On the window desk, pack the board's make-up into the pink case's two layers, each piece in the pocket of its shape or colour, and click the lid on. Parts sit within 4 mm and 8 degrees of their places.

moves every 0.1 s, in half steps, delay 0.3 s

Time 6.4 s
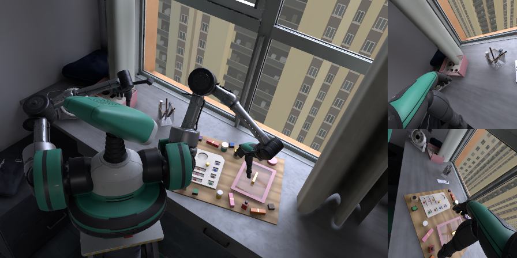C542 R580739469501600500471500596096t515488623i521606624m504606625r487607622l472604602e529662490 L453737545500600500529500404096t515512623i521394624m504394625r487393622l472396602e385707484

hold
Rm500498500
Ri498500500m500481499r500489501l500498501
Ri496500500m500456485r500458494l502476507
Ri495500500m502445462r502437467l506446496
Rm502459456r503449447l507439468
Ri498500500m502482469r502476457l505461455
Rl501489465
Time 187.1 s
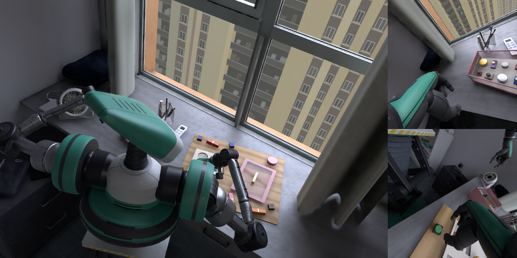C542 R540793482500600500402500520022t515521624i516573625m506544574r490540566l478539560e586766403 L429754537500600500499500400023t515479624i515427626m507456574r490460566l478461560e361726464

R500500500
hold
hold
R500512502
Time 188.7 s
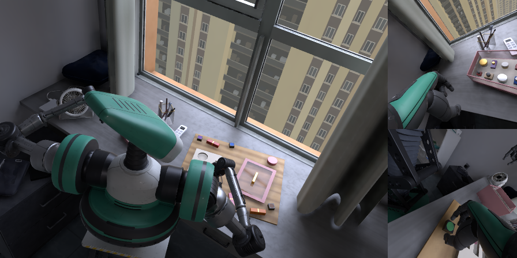C542 R540804482500600500401500517022t515521624i516573625m506544574r490540566l478539560e584767401 L429754537500600500499500400023t515479624i515427626m507456574r490460566l478461560e361726464

Rt500503500
Rt500503500i500496500
Rt500503500i500496500
Rt500499500i499500500
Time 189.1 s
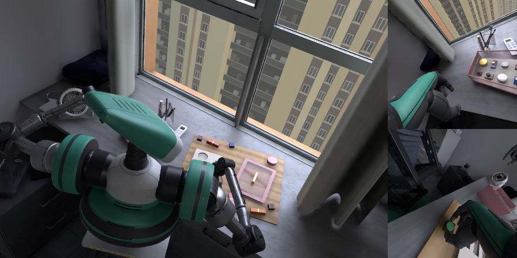C542 R540804481500600500401500517014t515526624i516568625m507544574r490540566l478539560e584767401 L429754537500600500499500400023t515479624i515427626m507456574r490460566l478461560e361726464

Rt500503499i500496499m500500499r500500499l501500499
Rt500506498i500495498m500500497r500500497l501500497
Rt500507499i501494499
Rm500500497r500500497l500500497
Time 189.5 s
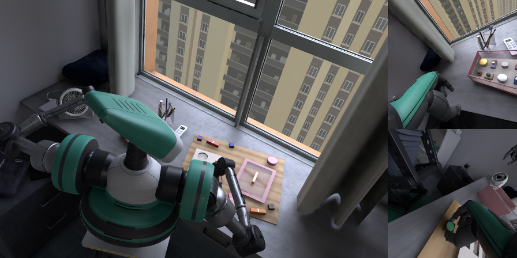C542 R540804482500600500401500517013t515527624i515566625m507544574r490540566l479539559e584767401 L429754537500600500499500400023t515479624i515427626m507456574r490460566l478461560e361726464

Rm500500497r500500497l500500498
Rm500500497r500500497l500500498
Rm500500497l500501498
Rm500500497r500501498
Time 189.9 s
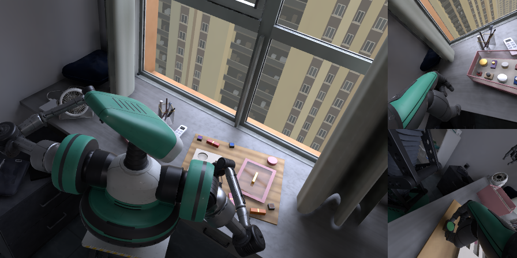C542 R540804482500600500401500517011t515528624i515565625m507544570r490540562l479539556e584767401 L429754537500600500499500400023t515479624i515427626m507456574r490460566l478461560e361726464

hold
Rl500501499
R500492500r499501499
R500478500
R506466504
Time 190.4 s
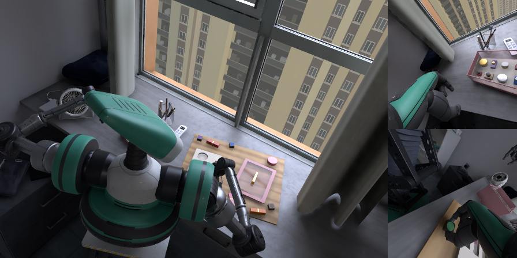C542 R540804482500600500401500517011t515528624i515565626m507544566r490541559l479540554e584767401 L429754537500600500499500400023t515479624i515427626m507456574r490460566l478461560e361726464

R513466511500502500500
R532474525500506500500
R553484540500512500500
R568492551500514500500
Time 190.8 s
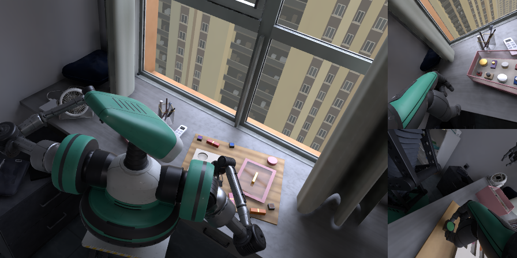C542 R541800482500600500401500517011t515528624i515565626m507544566r490541559l478541553e585766403 L429754537500600500499500400023t515479624i515427626m507456574r490460566l478461560e361726464

R572500556500516500500
R559508545500512500500
R540516529502508500500
R521514516502504498500
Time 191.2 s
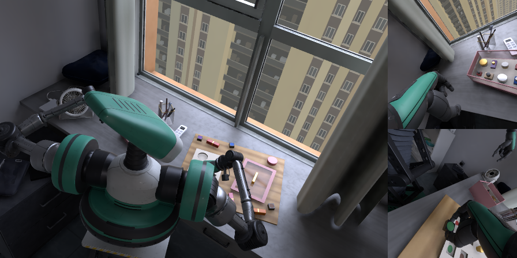C542 R551797490500600499403500524011t515528624i515565626m507544566r490541559l478541553e587765409 L429754537500600500499500400023t515479624i515427626m507456574r490460566l478461560e361726464

R508508507
hold
hold
hold
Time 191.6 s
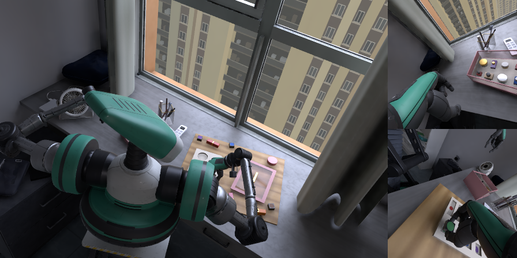C542 R559800496500600500404500529011t515528624i515565626m507544566r490541559l478541553e587765411 L429754537500600500499500400023t515479624i515427626m507456574r490460566l478461560e361726464

R500500498500500502500
R500504498500502504500
R500508498
R498512498500500502500
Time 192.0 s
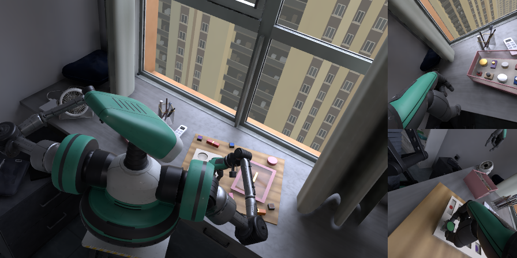C542 R559800496500600500404500529011t515528624i515565626m507544566r490541559l478541553e587765411 L429754537500600500499500400023t515479624i515427626m507456574r490460566l478461560e361726464

R500512498
R500510500
R500506500
hold
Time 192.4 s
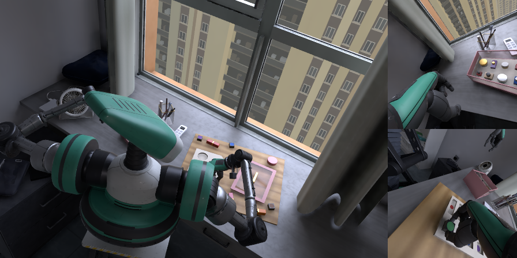C542 R558802496498600500405498530011t515528624i515565626m507544566r490541559l478541553e587766410 L429754537500600500499500400023t515479624i515427626m507456574r490460566l478461560e361726464

hold
hold
Rt500503499i500497499
Rt501500500i500499500
Rt500499500i500501500
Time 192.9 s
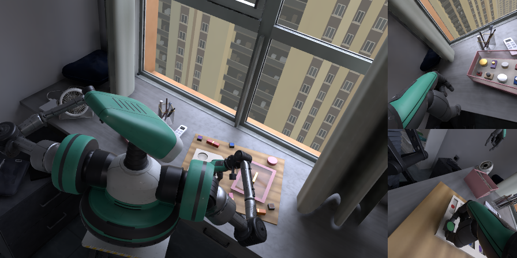C542 R558803496498600500405498530011t515528624i515565626m507544566r490541559l478541553e586766410 L429754537500600500499500400023t515479624i515427626m507456574r490460566l478461560e361726464

Rt500498500i500502500
Rt500498500i500503500
Rt500497500i500503500
Ri500503500m500500502r500500502l500500502
Rm500500505l500500503
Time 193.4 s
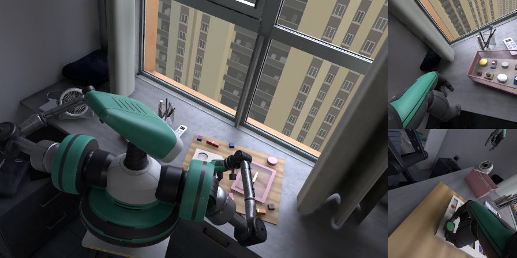C542 R558803496498600500405498530014t515526624i515567626m507544566r490541559l478541553e586766410 L429754537500600500499500400023t515479624i515427626m507456574r490460566l478461560e361726464

Rm500500506l501498505
Rm500500505r500500502l501498503
Rr500500502l501499503
Rm499500502r500500502
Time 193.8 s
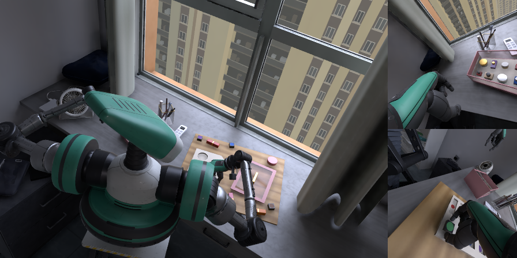C542 R558803496498600500405498530018t515524624i515570626m507544569r490541561l478541555e586766410 L429754537500600500499500400023t515479624i515427626m507456574r490460566l478461560e361726464

Rr500500502
Rr500500502l500500501
R500492500m500500501r500500502
R500476500
R506466494500506500500r500499501
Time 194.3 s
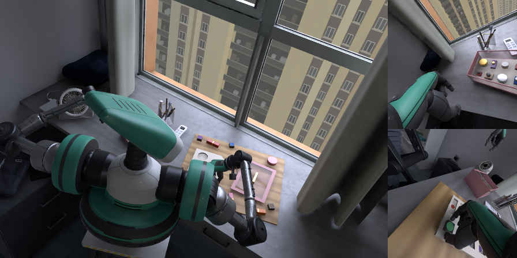C542 R558803496498600500405498530018t515524624i515571626m506543574r490541564l479539559e586766410 L429754537500600500499500400023t515479624i515427626m507456574r490460566l478461560e361726464

R519466487500514500500r500499501e504494480
R530474478500522500500e501496462
R540480471500530500500
R547486466500536498500
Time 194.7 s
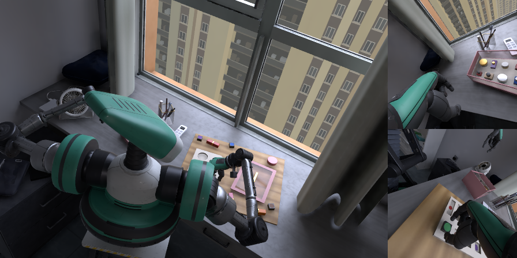C542 R560797495498600500406498534018t515524624i515571626m506543574r490540566l478539560e587765408 L429754537500600499499499400023t515479624i515427626m507456574r490460566l478461560e361726464

R551488464500538498500
R551490464500538500500
R553492464500538500500
R553494464498538500500
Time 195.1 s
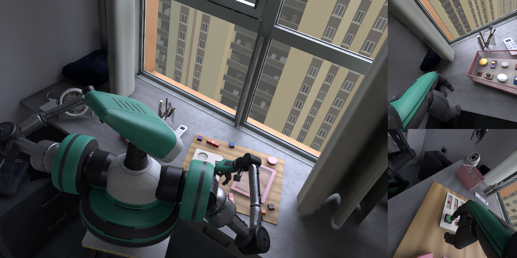C542 R569794488499600501416498555018t515524624i515571626m506543574r490540566l478539560e586764397 L429754537500600499499499400023t515479624i515427626m507456574r490460566l478461560e361726464

R553496464498538498500
R551498464498540498500
R551498464500540498500
R553498464500538500500
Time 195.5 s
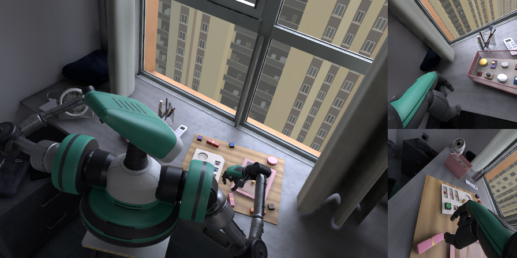C542 R580793481499600501434499575018t515524624i515571626m506543574r490540566l478539560e581765386 L429754537500600499499499400023t515479624i515427626m507456574r490460566l478461560e360726464

R553500464500538500500
R553502464498538500500
R553504464498540498500
R553504464498540498500
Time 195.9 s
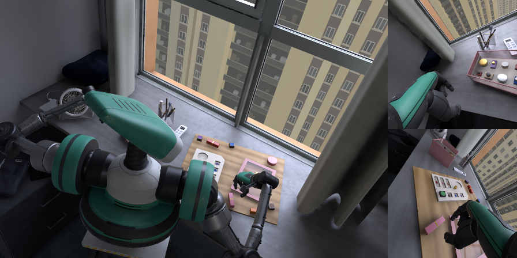C542 R591793474499600501457498590018t515524624i515571626m506543574r490540566l478539560e574766379 L429754537500600500499500400023t515479624i515427626m507456574r490460566l478461560e361726464

R551506464500538498500
R551508466500536498500
R547512468500534500500
R538516473498530500500
